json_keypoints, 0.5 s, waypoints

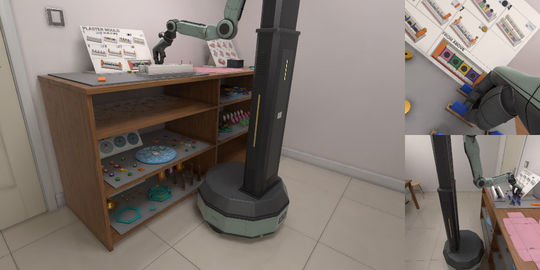R 619 161 940, 0 0 -100, 100 2 0, 0, tips 19 46 149, 31 64 151, 9 65 149, -13 50 69. Base. Camera -679 1173 1045, 62 -70 -35, -74 -67 2
{"arm": {"points": [619.2, 160.8, 1059.6, 608.9, 160.7, 939.6, 628.9, 161.1, 939.6], "thumb": [19.3, 46.2, 148.6], "index": [30.9, 64.3, 150.8], "middle": [8.6, 65.3, 149.2], "ring": [-13.5, 50.1, 69.0]}, "base": [0.0, 0.0, 0.000]}

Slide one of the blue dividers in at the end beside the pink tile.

{"arm": {"points": [598.1, 185.9, 1117.7, 588.5, 184.4, 997.7, 608.2, 188.1, 997.8], "thumb": [20.4, 57.2, 144.9], "index": [29.2, 57.2, 148.3], "middle": [8.0, 62.4, 148.1], "ring": [-13.5, 51.1, 67.0]}}
